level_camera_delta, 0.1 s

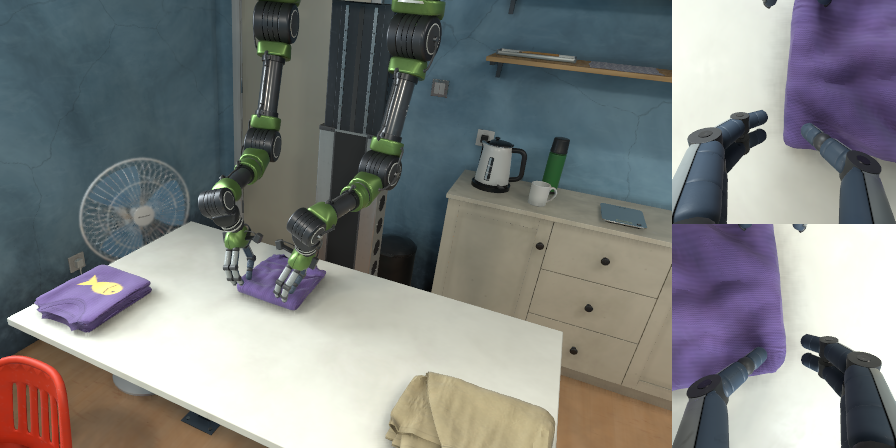R -211 739 1182, 17 94 -29, -41 -20 -89, 37, tips 0 -28 146, 12 27 146, -12 26 147. L -80 739 1121, -33 94 -6, 41 20 89, 37, tips 0 28 146, 12 -26 147, -12 -27 147. Base. Camera 798, 3 42 91, 100 -7 0

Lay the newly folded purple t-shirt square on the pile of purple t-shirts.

R500513499511500495501t500500500i500500500m500501500 L500513499511500495499t500500500i500500500m500500500 B500500500
